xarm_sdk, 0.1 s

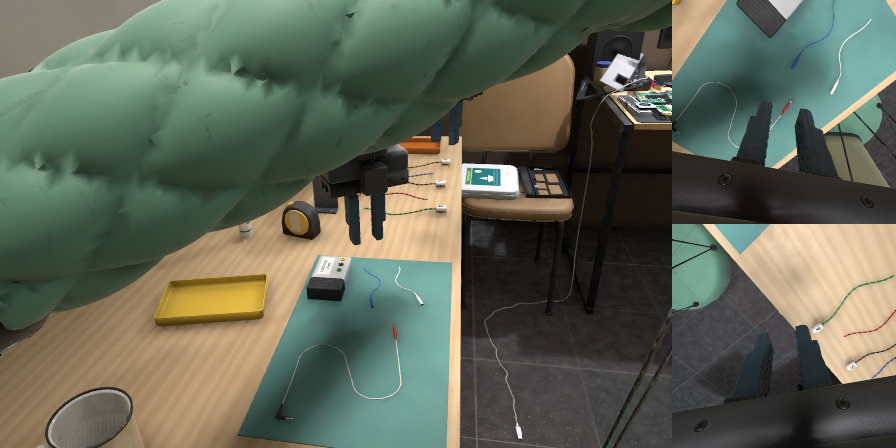R 570 100 1002, 0 0 -100, 93 37 0, 23. L 447 344 946, 0 0 -100, -19 -98 0, 23. Camera -115 691 1314, 78 -42 -47, -50 -86 -6
right.set_servo_cartesian([569.8, 99.8, 1002.0, -179.8, 0.1, 112.0])
right.set_gripper_position(175)
left.set_servo_cartesian([447.4, 344.3, 946.5, -179.8, 0.1, -11.0])
left.set_gripper_position(178)

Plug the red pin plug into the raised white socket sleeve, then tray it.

right.set_servo_cartesian([560.3, 103.3, 996.9, -179.7, 0.1, 102.4])
left.set_servo_cartesian([439.1, 300.7, 920.8, -179.9, 0.2, -12.7])
